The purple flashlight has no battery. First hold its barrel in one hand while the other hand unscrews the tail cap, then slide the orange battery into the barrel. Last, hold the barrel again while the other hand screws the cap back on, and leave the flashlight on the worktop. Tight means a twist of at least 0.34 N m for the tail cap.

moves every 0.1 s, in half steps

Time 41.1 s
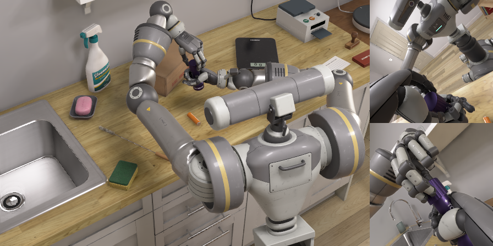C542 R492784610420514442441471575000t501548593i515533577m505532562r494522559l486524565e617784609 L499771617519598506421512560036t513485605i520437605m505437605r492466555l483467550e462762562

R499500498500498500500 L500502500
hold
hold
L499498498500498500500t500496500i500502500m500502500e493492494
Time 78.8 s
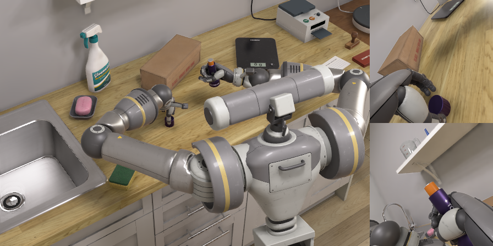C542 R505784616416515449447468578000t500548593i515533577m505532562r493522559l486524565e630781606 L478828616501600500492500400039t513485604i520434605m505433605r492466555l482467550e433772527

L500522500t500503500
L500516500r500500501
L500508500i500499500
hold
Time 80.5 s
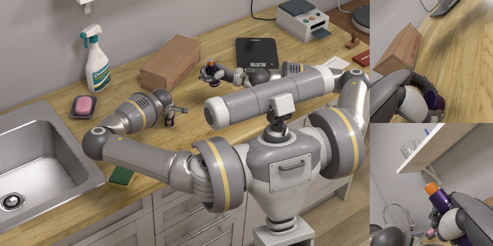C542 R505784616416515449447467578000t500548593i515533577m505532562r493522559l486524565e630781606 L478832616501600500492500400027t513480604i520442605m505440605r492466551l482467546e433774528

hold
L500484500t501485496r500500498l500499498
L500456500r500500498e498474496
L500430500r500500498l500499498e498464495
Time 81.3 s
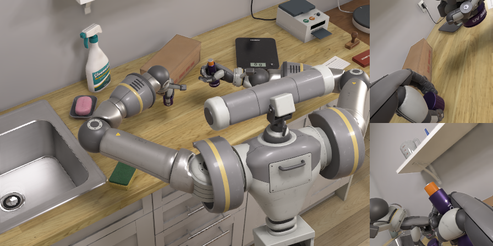C542 R505784616416515449447468578000t500548593i515533577m505532562r493522559l486524565e630781606 L478807616504600502492502400026t513479604i520443605m505440605r492465548l482465543e432764525

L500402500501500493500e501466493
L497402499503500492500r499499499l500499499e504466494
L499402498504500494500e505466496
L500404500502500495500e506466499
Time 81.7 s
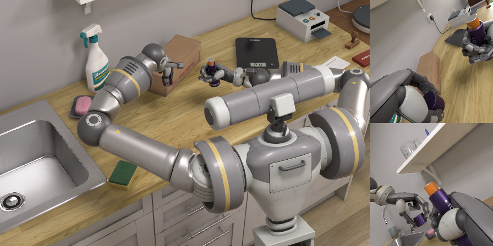C542 R505784616416515449447467578000t500548593i515533577m505532562r493522559l486524565e630781605 L478782615510599504492505400026t513479604i520443605m505440605r491465547l482465543e433756524

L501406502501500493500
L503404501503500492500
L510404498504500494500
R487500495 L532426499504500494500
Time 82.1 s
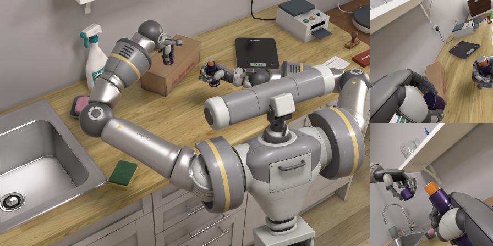C542 R505784616416515449447467578000t500548593i515533577m505532562r493522559l486524565e630781605 L479764616514599506492507401026t513479604i520443605m505440605r491464547l481464542e435749525

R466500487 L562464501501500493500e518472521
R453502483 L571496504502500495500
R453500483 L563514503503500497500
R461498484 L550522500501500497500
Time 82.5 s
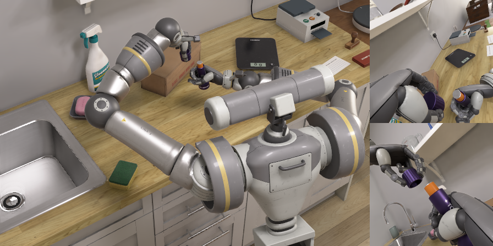C542 R496784613416515448446468578000t500548593i515533577m505532562r493522559l486524565e622792606 L493760616518598507492509401026t513479604i520443605m505440605r491464547l481464542e438745530

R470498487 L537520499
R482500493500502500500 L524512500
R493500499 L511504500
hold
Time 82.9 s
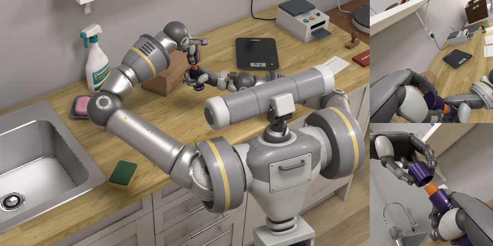C542 R491784611415515449447468578000t500548593i515533577m505532562r493522559l486524565e617800604 L499763616519598507492509401026t513479604i520443605m505440605r491464547l481464542e439746532

hold
hold
R500500500 L503506501501500497500
L504512500
L504518500
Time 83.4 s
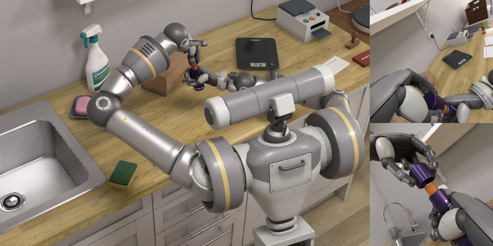C542 R491784611415515449447468578000t500548593i515533577m505532562r493522559l486524565e617800604 L500764616520598508492510401026t513479604i520443605m505440605r491464547l481464542e439746532

L504520500500498500500
L503518501497492499500
L503514501497484499500
L503510501495468498500e509482507
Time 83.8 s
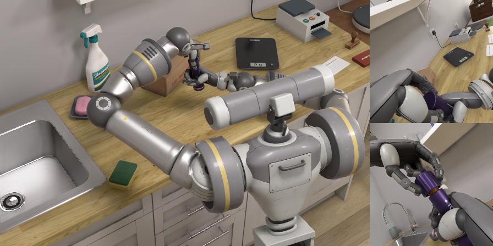C542 R491784611415515449447468578000t500548593i515533577m505532562r493522559l486524565e617800604 L500768616520598508499508400026t513479604i520443605m505440605r491464547l481464542e439747533

L503508501491452495500e518470512
L503506503489444496500
L502506504489440496500
L502506504489438496500
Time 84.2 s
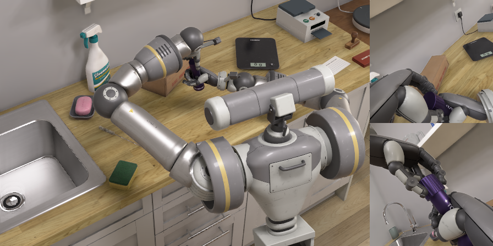C542 R491784611415515449447467578000t500548593i515533577m505532562r493522559l486524565e617800604 L501770617520598509539500408026t513479604i520443605m505440605r491464547l481464542e444741537

L501506502489438496500
L501504502489442496500e536470528
L501504502489448496500t502486496i499506498m499509496r500499500
L500502500492460497500t502487497i499505499m499508497
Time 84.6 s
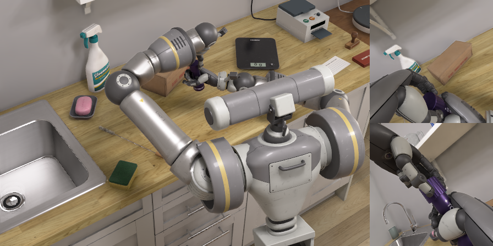C542 R491784611415515449447468578000t500548593i515533577m505532562r493522559l486524565e617801604 L501771617519598510571493430026t511480604i520443605m506440605r491464547l481464542e452735543

L500502500495476498500t505485496m499509497
L499502498497490499500t507483496i499505499m499511497
Lt508481494i499506498m499512496
L500502500500498500500
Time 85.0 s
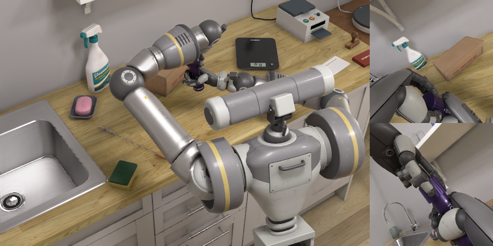C542 R491785611415515449447468578000t500548593i515533577m505532562r493522558l486524565e617800604 L501771618519598510581490442025t509479604i520444604m505439605r491464547l481464542e454735545

Lt509481495
hold
L499502498500506500500
L501502497508542503500
L501502497514580507500t509481494e449530459
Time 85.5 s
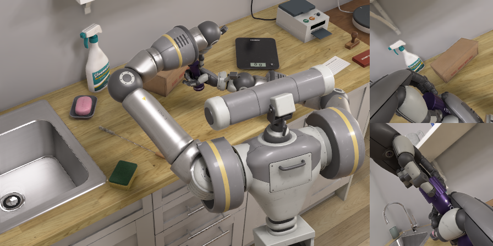C542 R492785611415515449447468578000t500548593i515533577m505532562r493522558l486524565e617800604 L501771618519598510573493432025t512479604i520444604m505440604r491464547l481464542e451736543

L499502498517598508500
L501502497519602509500t502482494i499508498m500510497
L504502498519600509500e453550457
L502502499519596509500t496483495m501509497
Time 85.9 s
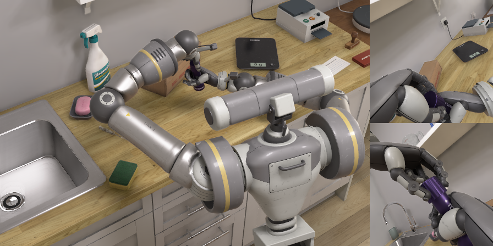C542 R492785611415515449448467579000t500548593i515533577m505532562r493522558l486524565e617801604 L501772617518598508507507400024t518478604i520443605m504441604r491464547l481464542e440746534

L501500497518592507500
L501500497518590507500
L500500500518590507500
L500502500517590508500t497482494
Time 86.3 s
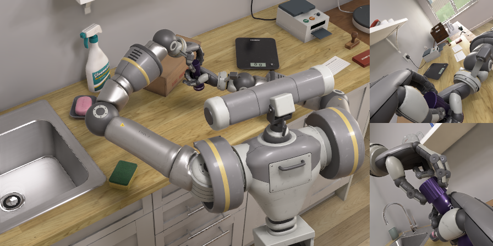C542 R491784611415515449448467579000t500548593i515533577m505532562r493522558l486524565e617801604 L501771617518598509449517416024t516479604i520443605m504441604r491464547l481464542e437757533

L500502500517592508500
L500500500519596509500
L500500500521600508500
L501500502519602509500e555504570
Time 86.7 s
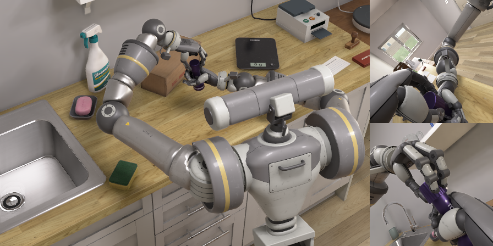C542 R491784611415515449447467579000t500548593i515533577m505532562r493522558l486524565e617801604 L500771616518598509406520473025t515479604i520444605m505441604r491464547l481464542e444764545

L501502502519602509500
L501500502519602509500t497481495i499507499
L501500502517590508500e569478557
L503500501509550505500
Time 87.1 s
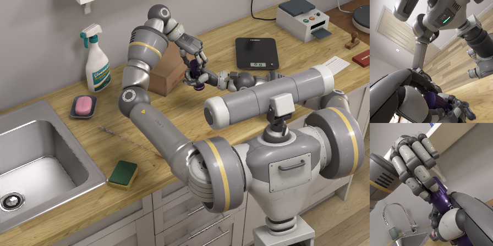C542 R492784611415515449447468579000t500548593i515533577m505532562r493522558l486524565e617801604 L500772617519598509417511554025t515479604i520444605m505441604r491464547l481464542e458761559

L502500499503516503500t496481494
hold
hold
L503500501498498501500t498488497i499504499m500506498
